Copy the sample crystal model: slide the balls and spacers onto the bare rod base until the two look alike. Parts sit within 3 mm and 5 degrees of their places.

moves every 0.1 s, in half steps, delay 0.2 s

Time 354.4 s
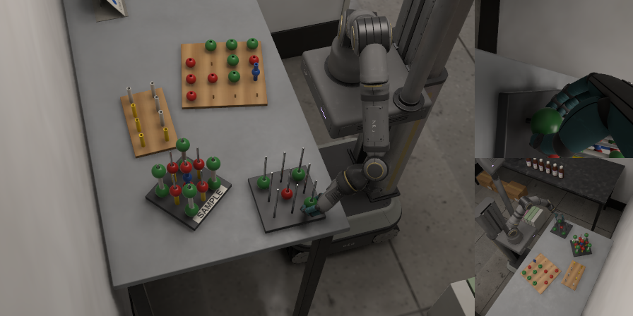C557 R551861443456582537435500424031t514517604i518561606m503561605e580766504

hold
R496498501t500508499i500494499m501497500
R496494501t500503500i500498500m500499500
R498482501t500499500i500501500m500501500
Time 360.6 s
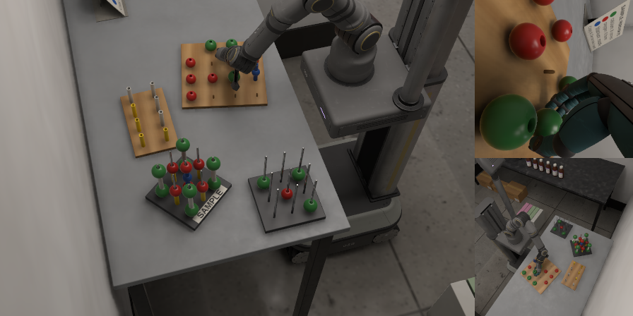C557 R499862572533582547418500557034t513514605i518561606m503561606e550757535

R501468497i499489497m500495498
R504448483500496500500t501514497i500488497m501494498
R509436462500492500500
R514432430500488500500i500489498
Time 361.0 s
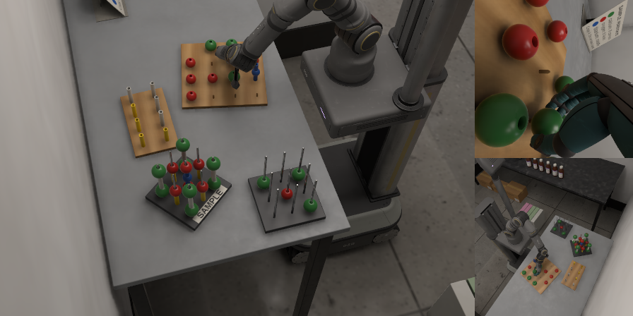C557 R499857570532582548417500556031t513516604i518560605m503560605e553755536

R521436404500484500500m500495499
R525440387500482500500
R526444380500480500500
R526446380500478500500
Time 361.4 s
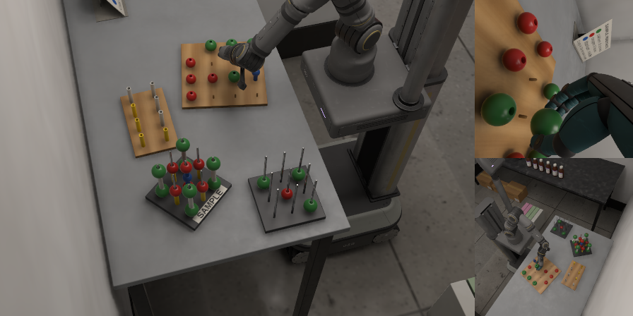C557 R502846554527582550412500548031t513516604i518560606m503560605e563749539

R526450378500476500500
R527452376499476498500
R529454375499476498500
R529454375499476498500
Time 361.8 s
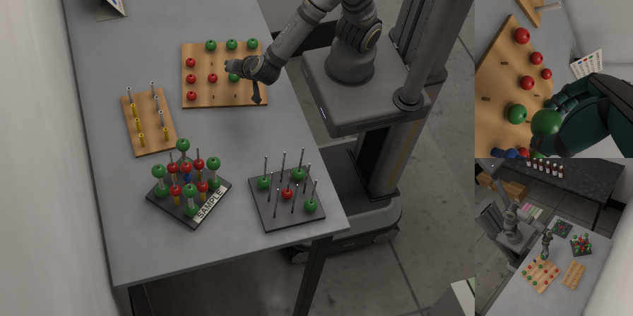C557 R506838536521582553407499537031t513516604i518560606m503560605e570747539

R529456375500476500500
R529460375500476500500
R526462374500474500500
R528462373500474500500
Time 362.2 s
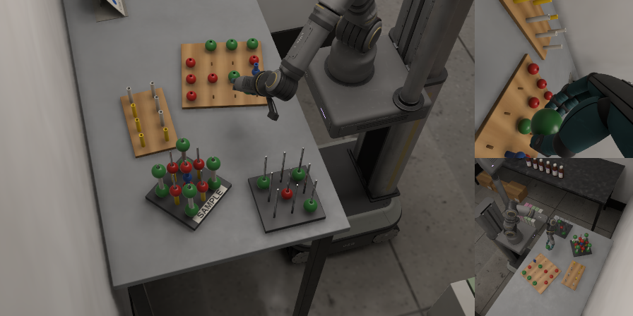C557 R511831514513582556403500523031t513516604i518560606m503560605e572747535

R528464373499474498500
R528466373500474500500
R528470373500474500500
R528472373500474500500
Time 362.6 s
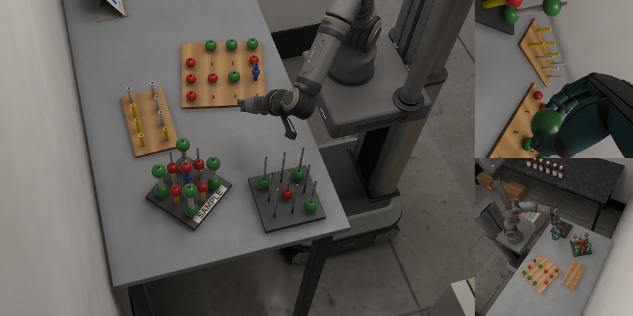C557 R515824492504582557400500508031t513516604i518560606m503560605e572750529

R530474373500476500500
R528478373500476500500
R529484371500476500500
R527490371497478499500
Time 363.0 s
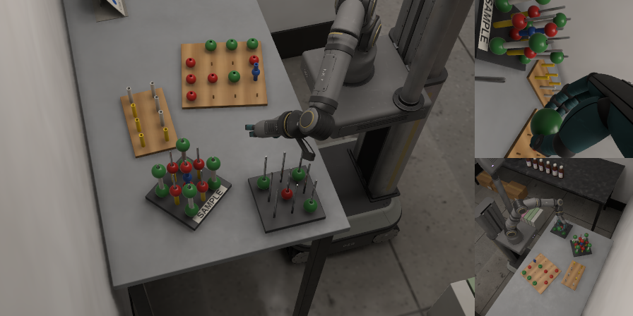C557 R520819468495582558400500491031t513516604i518560606m503560605e571755519

R528496373497478499500
R525504383498480501500
R522512397500482500500
R516516421500488500500
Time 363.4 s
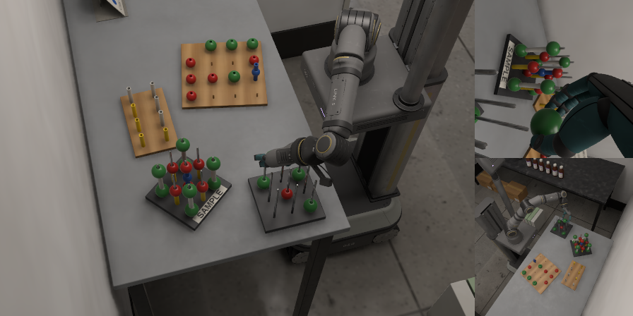C557 R525819448489582556402500481031t513516604i518560606m503560605e571767505

R511516446498492501500
R504512473
hold
R497500499500498500500
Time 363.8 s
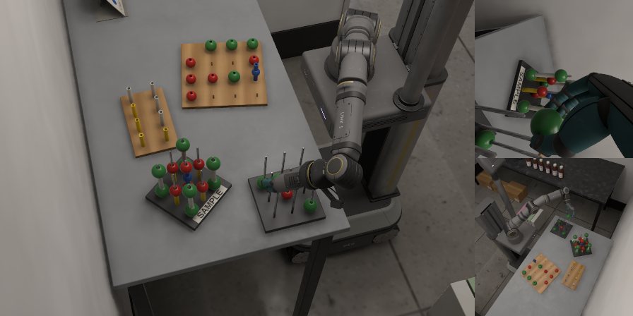C557 R527822437486582556403500475031t513516604i518560606m503560605e572778497

hold
hold
hold
hold
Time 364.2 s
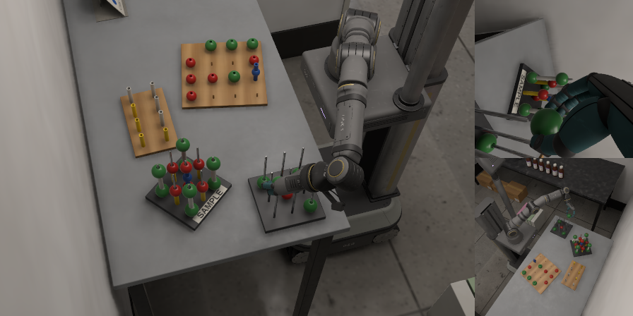C557 R527822436485582556403500474031t513516604i518560606m503560605e572778497

hold
hold
Rt502515497m500496499
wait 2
R497500503
R497504503
R497510503
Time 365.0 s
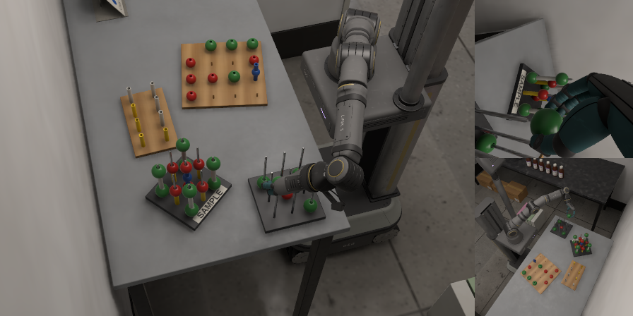C557 R527822436485582556403500474031t513516604i518560606m503560605e572778497

R499516503
R499522503
R499528503
R499542503
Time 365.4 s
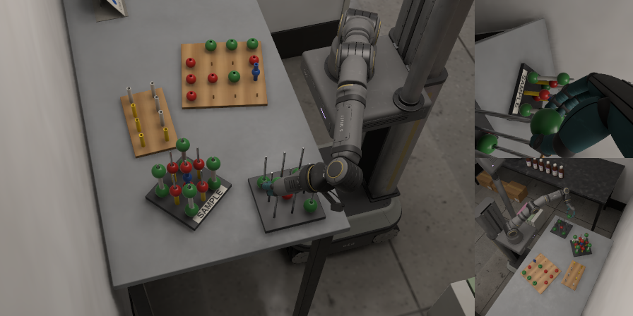C557 R527824437485582556403500474031t513516604i518560606m503560605e572778497

R499556503
R499578503
R499592503498500501500
R499606503
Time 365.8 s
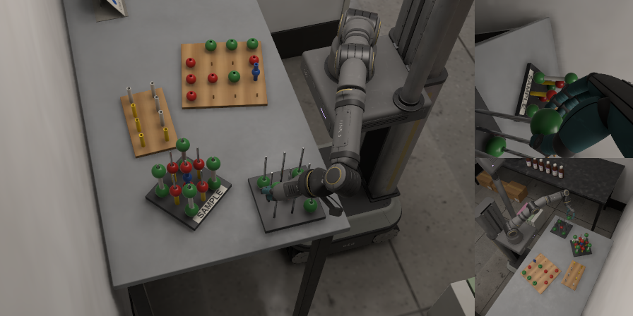C557 R527833437485582556403500474031t514516604i518560606m503560605e571780496

R499608503
R499600503
R499586503
R499566503
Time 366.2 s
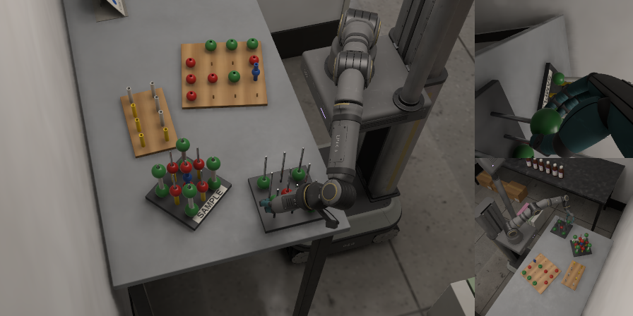C557 R527851437485582555403500474031t514516604i518560606m503560605e571786494

R499546503
R499526503
hold
hold
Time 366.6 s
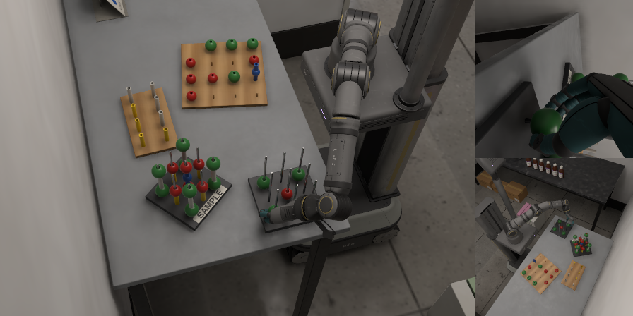C557 R527861437485582555403500474031t514516604i518560606m503560605e571791492

hold
Rt500511498i499492498m500497499
R498494501t500504500i500497500m500499500
R499480503t500499500i500501500m500501500
R499462503t500499500i500501500m500501500
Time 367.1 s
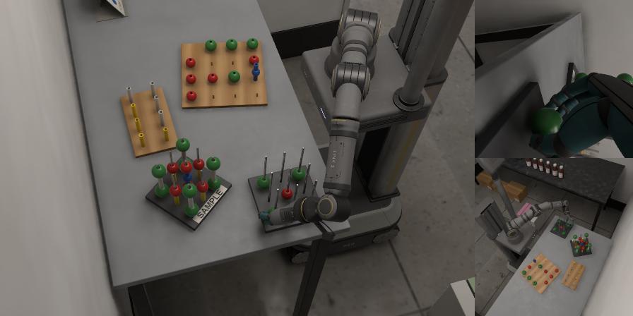C557 R527861437485582555403500474032t514516605i518560606m503560605e571791492

R499436503t500498500i500502500m500502500
R498412501t500498500i500502500m500503500
R498388501t500496500i500506500m500505500
R497374503t499497500
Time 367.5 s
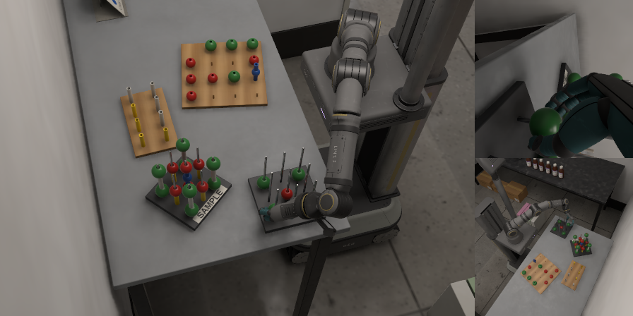C557 R527852437485582555403500474036t514513605i519562606m503562605e571786494

R488372513495498498500t499499500m500503500
R472378528488496496500i499501500
R445400551480494493500
R423424573473492491500
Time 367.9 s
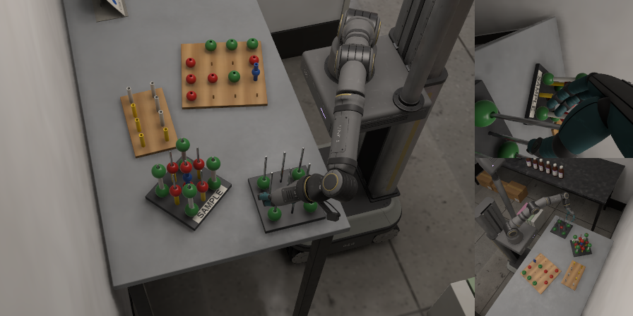C557 R524829439485585551404500473043t513511605i518567606m503566605e571775499

R407446588468490489500
R401460594463490489500t500503500i500497500m500497500
R398470596463490487500t500509500i500494500m500495500
R396476596460490486500t500505500m500495500
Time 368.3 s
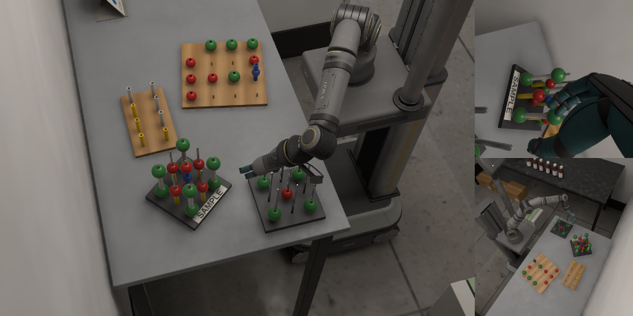C557 R511821451488592536405500468042t513512605i518567606m503566605e568758516

R396482596459488484500t500505500i500493500m500495500
R396488596459488484500t500504500i500494500m500495500
R395494599459488484500t500504500m500495500
R394500597460488481500t500503499i500496499m500499500
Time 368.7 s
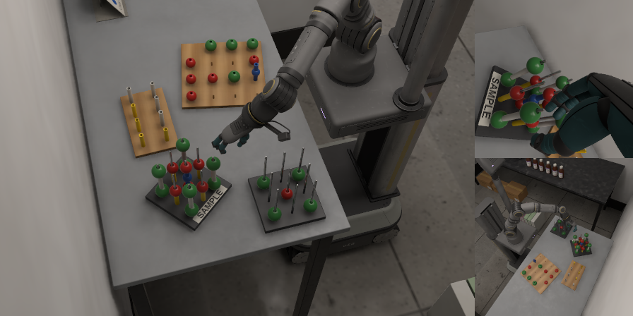C557 R492818468496599510408501461027t513519605i518558606m503559605e566750532

R392506598460488481500t500508498i500494498m500497499
R391512596460488481500t500501500i500500499m500499500
R391518596460488481500i500502500
R393526595460488481500e403550583
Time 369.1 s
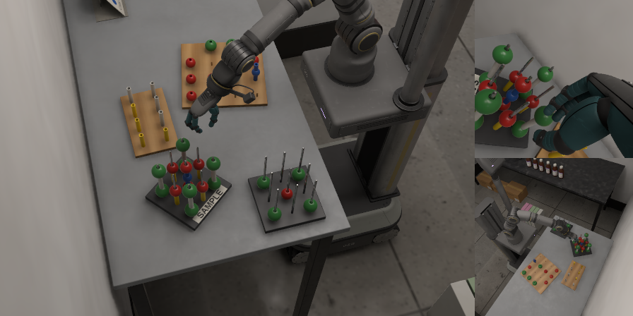C557 R474819483508599488411501454019t513524604i518554605m503556605e558750542

R397538594460488479500
R401550592460490479500
R409566585462490480500
R418582575467490481500
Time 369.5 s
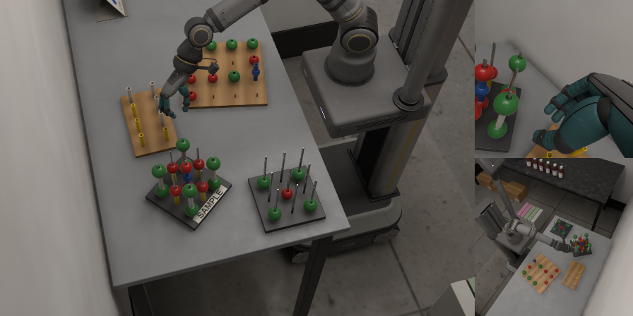C557 R460824496519593470414501449022t513522605i518557605m503556605e541761556

R437592559472490483500
R457594543477492485500
R477580524482496488500
R489560511486498492500
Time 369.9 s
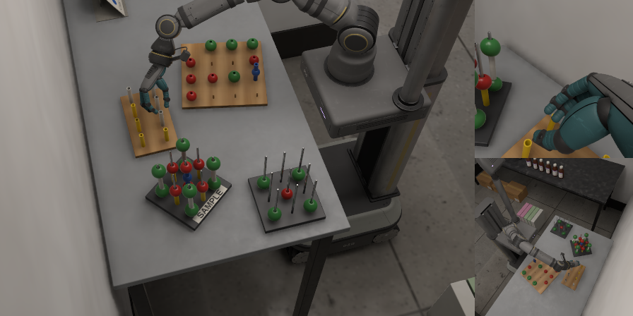C557 R448839507531584455418500443022t513522605i518557605m503556605e527781563

R495536504
hold
hold
hold
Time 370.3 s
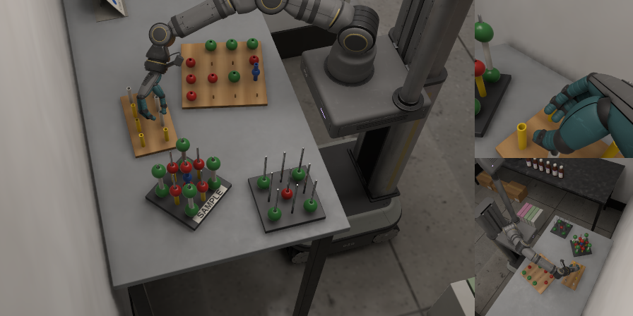C557 R447847508534580451418500443022t513522605i518557605m503556605e524789564

hold
hold
hold
R502498499
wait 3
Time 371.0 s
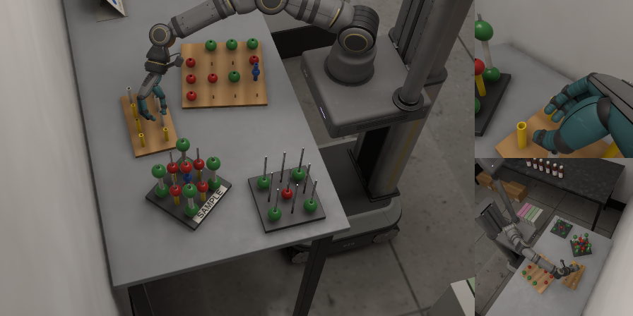C557 R447846508534580451418500443022t513522605i518557605m503556605e524789564

R506506493
R511512485
R517520476
R520526473
R518530474
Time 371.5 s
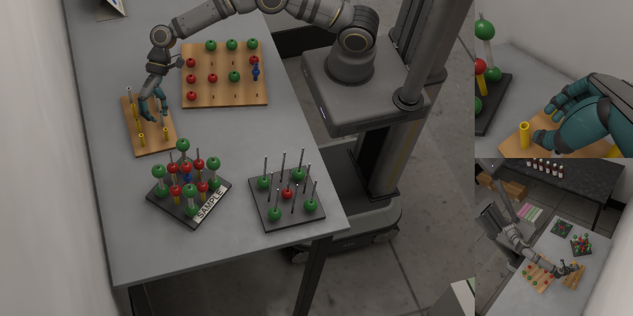C557 R448848506534580451418500443022t513522605i518557605m503556605e524788564

R517530476t500502500i500498500m500498500
R512526482t500504499i500499500
R510520487t500502500m500498500
R506512493t500504500i500496500m500495500
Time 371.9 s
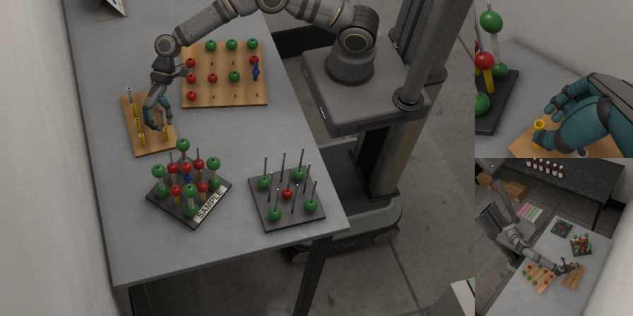C557 R451853502534580451418500443019t513523604i518556605m503555605e524788564

R502506499m500495500
Rt500504500i500496500m500495500
Rt500504500i500496500m500494500
R500500500t499504500i500496500m500495500
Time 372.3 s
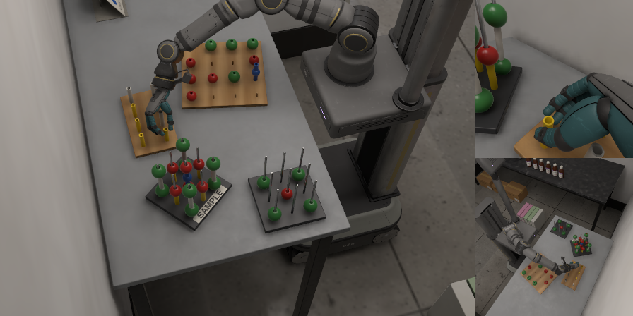C557 R452855501534580451418500443012t513527604i518552605m503550605e524789564

Rt499500500i500496500m500499500
Ri500495500
R500496500i500495500
R500482500t500505499i500499500m501497499
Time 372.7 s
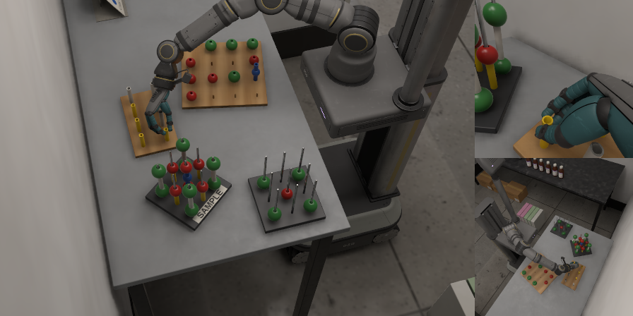C557 R452855501534580451418500443009t513527605i518549605m503548606e524789564

R501462502t501510497i500498498m501495498
R501432502500498500500t501511497i500498498
R504408499500496500500i500497498
R516388487500486500500i499496498
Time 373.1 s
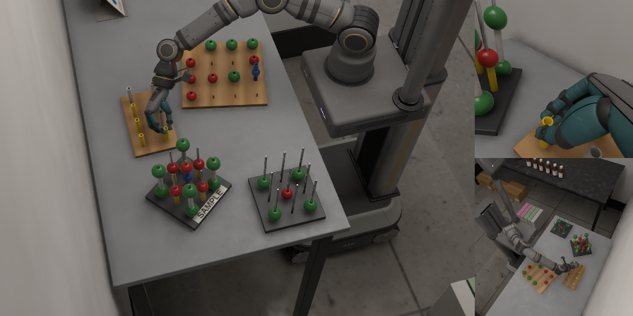C557 R452850501534580451418500442006t513529604i518547605m504548606e525786564

R535382474501476502500
R560390455501468504500t500509497i499495498m500495498
R580406441501464504500t500510497
R595426431501460504500t500511497i500494499m500494498
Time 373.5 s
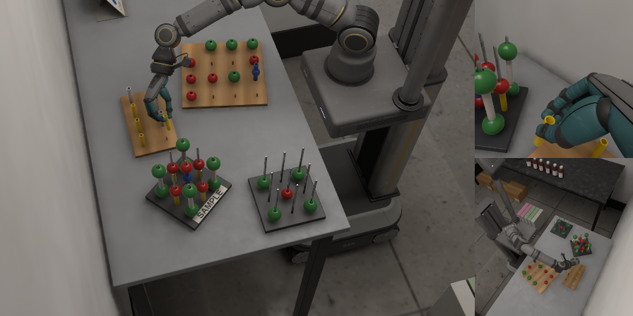C557 R457831497539581455425499434006t513529604i517547605m504548606e529777562

R604442425501458504500
R609456421502456506500i500494498
R610464419502456506500
R612472418502456506500
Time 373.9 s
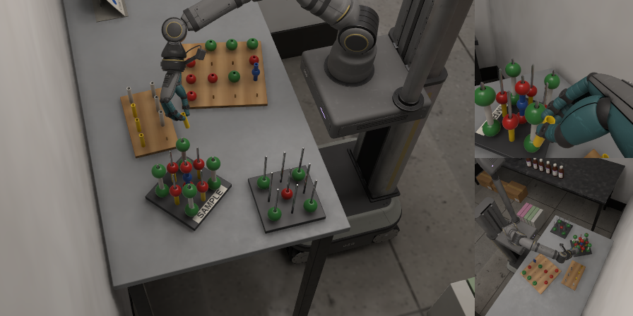C557 R471821487545582465440498420005t514530604i518547605m503548606e534769559

R614478417500456504500
R616482418500456504500
R616486418500458504500t500509497i500496498
R616488416500460504500t500508497
